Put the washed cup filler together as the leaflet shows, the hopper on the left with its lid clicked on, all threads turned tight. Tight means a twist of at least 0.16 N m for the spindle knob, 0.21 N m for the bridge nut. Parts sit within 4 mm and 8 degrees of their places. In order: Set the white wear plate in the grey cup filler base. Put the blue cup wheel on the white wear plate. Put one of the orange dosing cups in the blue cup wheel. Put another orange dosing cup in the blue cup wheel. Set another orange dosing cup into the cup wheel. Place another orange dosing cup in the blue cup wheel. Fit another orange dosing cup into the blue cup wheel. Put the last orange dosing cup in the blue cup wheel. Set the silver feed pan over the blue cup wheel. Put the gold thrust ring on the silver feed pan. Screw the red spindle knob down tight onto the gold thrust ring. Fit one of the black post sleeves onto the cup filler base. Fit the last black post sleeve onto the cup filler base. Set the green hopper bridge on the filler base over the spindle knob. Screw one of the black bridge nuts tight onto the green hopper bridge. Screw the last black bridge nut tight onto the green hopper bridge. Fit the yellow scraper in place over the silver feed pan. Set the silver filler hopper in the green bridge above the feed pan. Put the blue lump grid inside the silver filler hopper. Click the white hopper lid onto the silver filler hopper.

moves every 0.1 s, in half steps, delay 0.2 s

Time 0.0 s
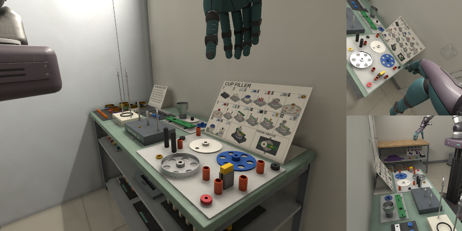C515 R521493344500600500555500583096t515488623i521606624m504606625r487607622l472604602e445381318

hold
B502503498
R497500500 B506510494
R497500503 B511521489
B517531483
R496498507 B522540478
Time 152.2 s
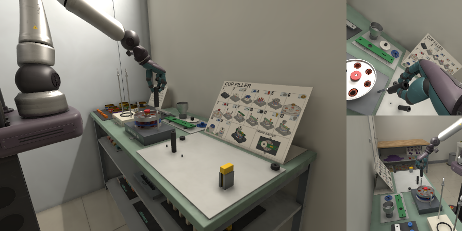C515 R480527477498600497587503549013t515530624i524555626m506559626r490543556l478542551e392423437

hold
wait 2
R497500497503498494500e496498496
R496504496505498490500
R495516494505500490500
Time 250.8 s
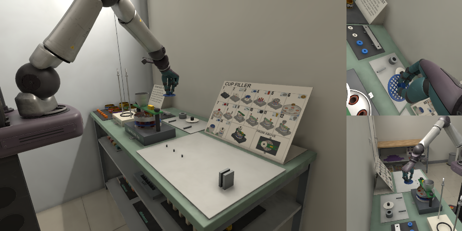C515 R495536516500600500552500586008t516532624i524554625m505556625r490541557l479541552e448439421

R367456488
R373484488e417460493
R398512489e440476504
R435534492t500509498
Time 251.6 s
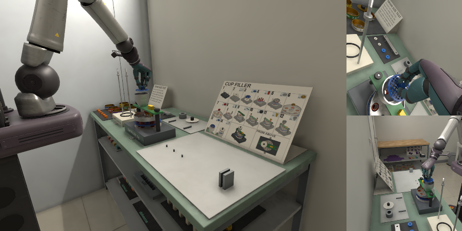C515 R459527513500600499551501586008t515532624i524554625m505556625r490543556l478541551e423425420

R500500497
hold
R500500497
R499500496499500501500
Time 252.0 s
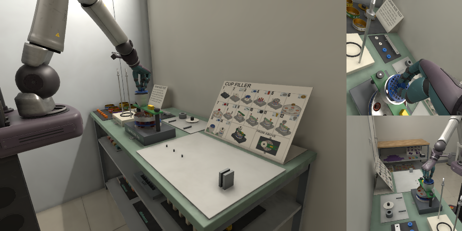C515 R458529513500600499551501586008t515532624i524554625m506556625r490543556l478541551e423425420

R499502496497498503500
R499510496
R502520496
R500532497
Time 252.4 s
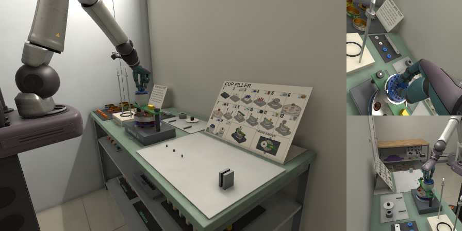C515 R458529513499600499551502586008t515532624i524554625m506556625r490543556l478541551e424425420

R500538497
R497538497
R497534497
hold
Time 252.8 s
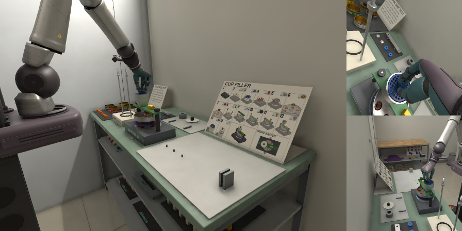C515 R458534512498600498550503586008t515532624i524554625m506556625r490543556l478541551e426426423

R499510499
hold
R500500497
hold
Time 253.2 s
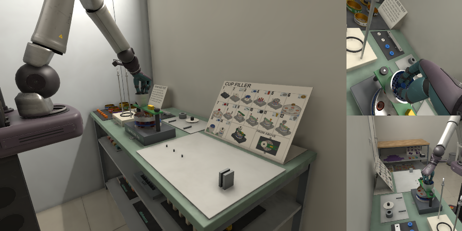C515 R458538512498600498550503586008t515532624i524554625m506556625r490543556l478541551e426427426

hold
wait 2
R502500496
hold
hold
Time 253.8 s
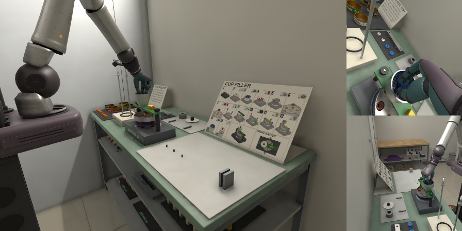C515 R458538512498600498550503586008t515532624i524554625m506556625r490543556l478541551e426427426

hold
hold
hold
R500498497t500504499i500498500m500497499
R499494496t500499500i500499500m500499500
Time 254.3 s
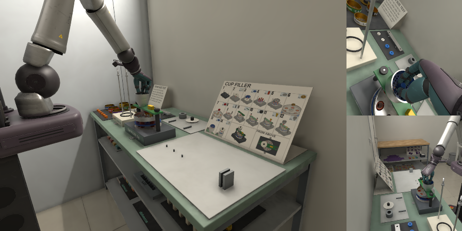C515 R458539512498600498550503586008t515532624i524554625m506556625r490543556l478541551e426427426

R499482496t500498500i500502500m500502500
R499466496t500496500i500504500m500504500
R499456496i500504500
R500456497i500504500m500504500
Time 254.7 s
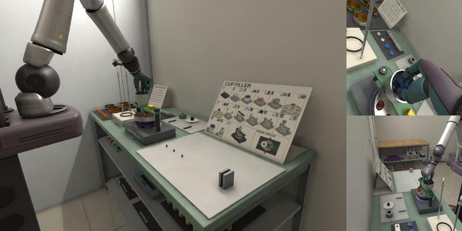C515 R458538512498600498550503586011t515530624i524555626m506557625r490543556l478541551e426427425

R500468497t500502500i500505500m500503500r500499502l501498503
R499480499r500498506l500498505
Rr500498504l500499504
Rm500501500r500499506l500500502
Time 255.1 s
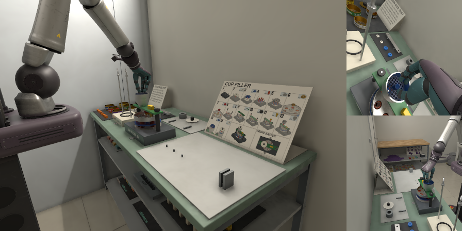C515 R458531512499600498550503586018t515528624i524560625m506562625r490543556l478541551e425425421

Rr500499505l501500502
hold
R504492499t500489500i500512500m500512500
R514480503r500500501l500500502
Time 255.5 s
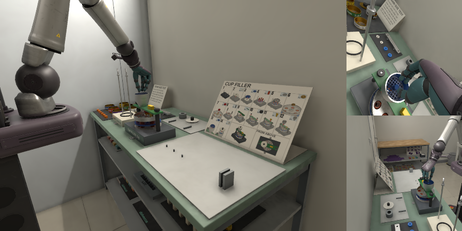C515 R458531512498600498550503586018t515530624i524563626m506563625r490541562l478540556e424425420

R536476512r500500501
R566484526l500500502
R594504535501500499500e579540516
R612526543
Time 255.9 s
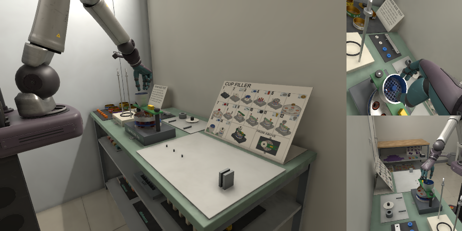C515 R460528513498600498550503586039t515520624i524574626m506574625r490540566l478539558e426426420

R620544546
R623554546501500499500
R620562546501498499500
R619568545503498497500
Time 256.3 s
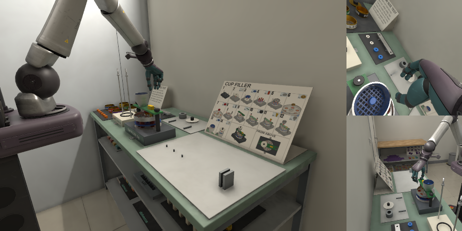C515 R474530518498600498550502587041t515519624i524575626m506575625r490540566l478539559e439433423

R615574543
R613576544
R612580543
R611584541e570626542
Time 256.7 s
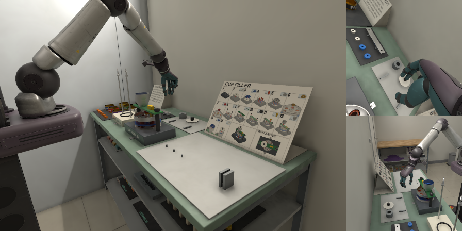C515 R496542527499600499549502587041t515519624i524575626m506575625r490540566l478539559e455448430

R605590541503498497500
R601594540
R592598534
R580598529
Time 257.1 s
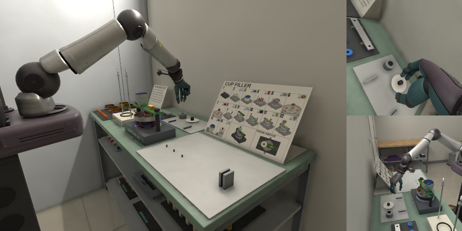C515 R514555535499600499549501587041t515519624i524575626m506575625r490540566l478539559e466467437

R559592522
R536576512
R517554506
hold
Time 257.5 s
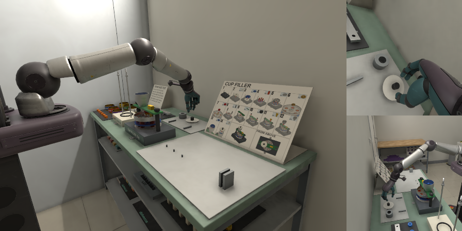C515 R526569540499600500548501588041t515519624i524575626m506575625r490540566l478539559e471489445

hold
hold
hold
hold
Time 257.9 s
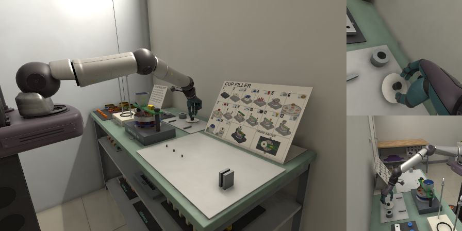C515 R530578541500600500548500588041t515519624i524575626m506575625r490540566l478539559e471495447

hold
hold
R497498500
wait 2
R496516498t500506500i500494500m500495500
R494530500
R494536500i500494500m500495500
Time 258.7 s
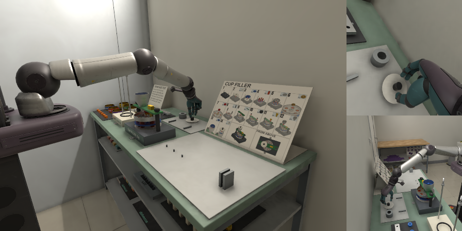C515 R529578541500600500548500588041t515519624i524575626m506575625r490540566l478539559e471495447

R497530500t500504500i500494500m500495500
R499516499t500504500i500494500m500495500
Rt500504500i500494500m500495500
Rt500504500i500494500m500495500
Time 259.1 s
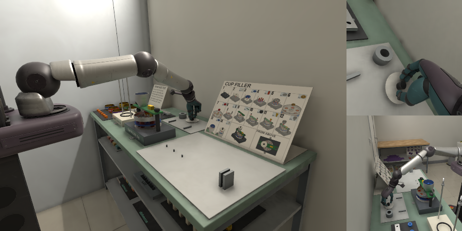C515 R529583542500600500548500588028t515525624i524567626m506569625r490540566l478539559e471498448

Rt500504500i500494500m500495500
Rt500505500i500494500m500495500
Rt499500500i499499500m500495500
Rt500505499i499496499m500498499
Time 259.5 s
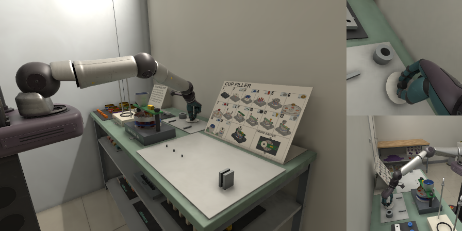C515 R529584542500600500548500588018t515529625i524561626m506563626r490540566l478539559e471499448

Rt501512496i498493497m500496497r500500498l501500499
Rt502518494i498490496m500493496r500500497l501500497
Rt502519494i498490496
Rm500492497r500500497l501500497
R499496499r500500497
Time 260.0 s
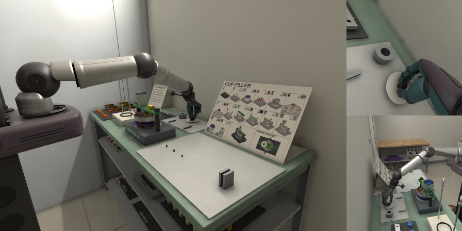C515 R529584542500600500548500588014t515531624i524559626m506561625r490540564l479539557e471499448

R497480497l500500498
R494460497r500500497l500500498
R487428493
R476402489r500501497l500501498e498420474
R458386482e493396463
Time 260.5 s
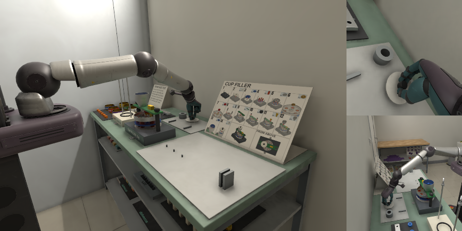C515 R529583542500600500548500588014t515531624i524559626m507560625r490540561l479540555e471497448

R443380477500502500500e483382456
R429382468r499501498l500501499
R416386464
R408394461
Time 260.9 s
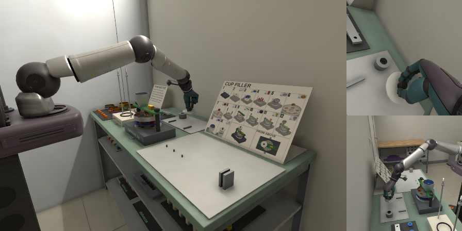C515 R525568540500600500548500588014t515531624i524559626m507560625r490541558l479540552e470482443

R401400459r500502499l500501499
R397406455
R392412453
R388418451
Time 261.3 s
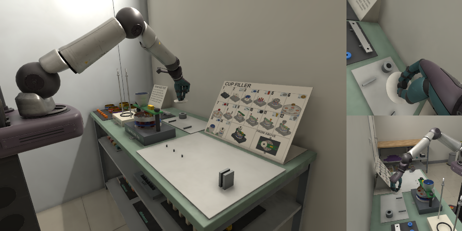C515 R510548534501600501549499587014t515531624i524559626m507560625r490542556l478542551e463460435

R385422451500502500500
R381428450
R378434450e407420453
R377444448
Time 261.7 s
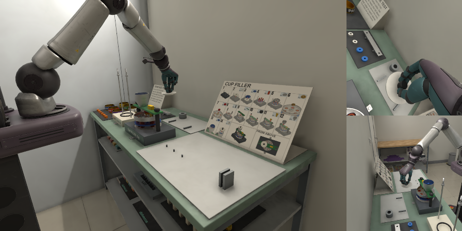C515 R492534526501600501549499587014t515531624i524559626m507560625r490543556l478542551e450443428

R376454447
R380474448500502503500
R390496453
R422518467
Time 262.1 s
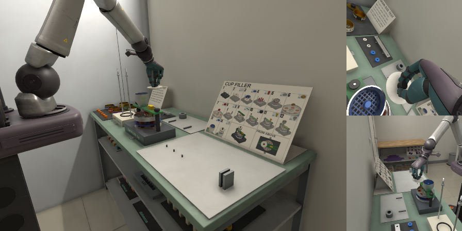C515 R475526520501600501550499586014t515531624i524559626m507560625r490543556l478542551e434430420

R453532479
R479528489
hold
hold
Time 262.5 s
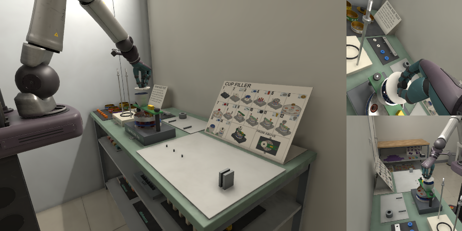C515 R459525513500600501551499586014t515531624i524559626m507560625r490543556l478542551e422424418

hold
R499498499
hold
R499502499501500499500
R500510497502500496500
R500516497
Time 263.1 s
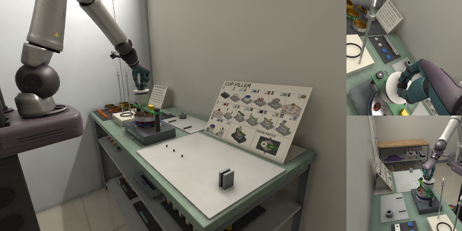C515 R457528512500600501551499586014t515531624i524559626m507560625r490543556l478542551e422424419

R500520497
R499520496
R499520496
R499518496
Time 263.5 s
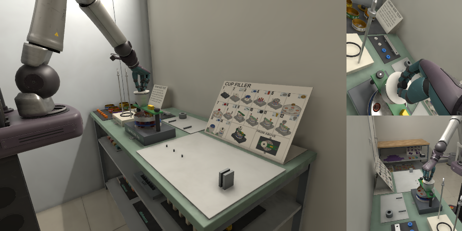C515 R458530512501600501551498586014t515531624i524559626m507560625r490543556l478542551e421424421

R499524496
R500528497
R500534497
R502536496
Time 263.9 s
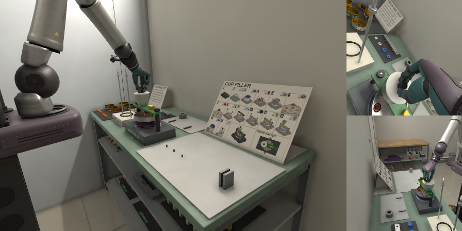C515 R457532512502600502551498586014t515531624i524559626m507560625r490543556l478542551e421424423

hold
hold
hold
hold
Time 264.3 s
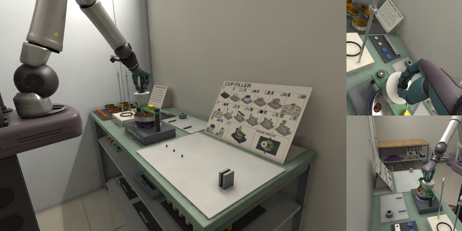C515 R457532512502600502551498586014t514531624i524558625m507561625r490543556l478542551e422425423

R500524494
R500510494
R500498494
R500488494
R499486496
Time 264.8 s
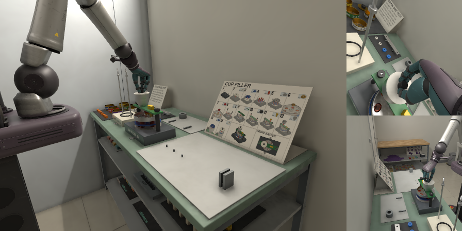C515 R457532512501600501551498586014t514531624i524558625m507561625r490543556l478542551e422425423

R500486497
hold
hold
hold
